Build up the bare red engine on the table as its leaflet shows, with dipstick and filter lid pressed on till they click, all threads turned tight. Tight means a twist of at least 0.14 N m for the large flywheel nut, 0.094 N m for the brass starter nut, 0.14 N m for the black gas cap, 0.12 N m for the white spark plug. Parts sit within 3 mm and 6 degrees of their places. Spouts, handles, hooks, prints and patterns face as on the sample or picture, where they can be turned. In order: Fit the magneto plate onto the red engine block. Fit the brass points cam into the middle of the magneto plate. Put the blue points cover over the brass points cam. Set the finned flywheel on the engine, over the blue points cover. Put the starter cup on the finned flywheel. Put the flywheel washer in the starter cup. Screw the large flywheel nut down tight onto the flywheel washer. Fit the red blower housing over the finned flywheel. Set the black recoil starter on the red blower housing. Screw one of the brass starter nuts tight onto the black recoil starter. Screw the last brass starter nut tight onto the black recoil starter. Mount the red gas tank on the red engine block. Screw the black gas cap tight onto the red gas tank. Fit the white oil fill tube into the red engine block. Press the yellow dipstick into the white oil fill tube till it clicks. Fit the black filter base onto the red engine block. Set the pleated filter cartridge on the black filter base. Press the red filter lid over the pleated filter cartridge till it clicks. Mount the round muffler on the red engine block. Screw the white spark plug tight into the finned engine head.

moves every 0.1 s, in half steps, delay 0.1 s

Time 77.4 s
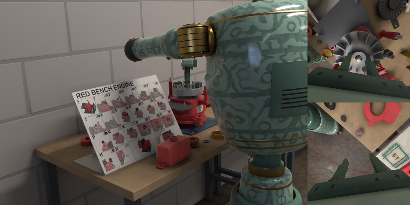C514 R654542676499600501481499598064e699514625 L531581644499600501502499600039e477532597

L502506499e500504500
L500506497e500504500
L500504497e502504499
L500504497e503506500
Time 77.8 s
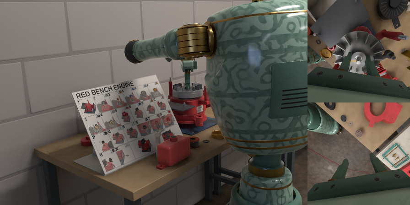C514 R654542676499600501481499598064e699514625 L531583644499600501502499600039e477534597

L502494499e501500502
Le498496501
hold
hold
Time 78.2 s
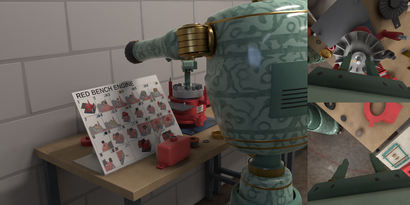C514 R654542677499600501481499598064e699514625 L531583644499600501502499600039e477535597

hold
hold
L500498500500500500510
L500498500500500500508
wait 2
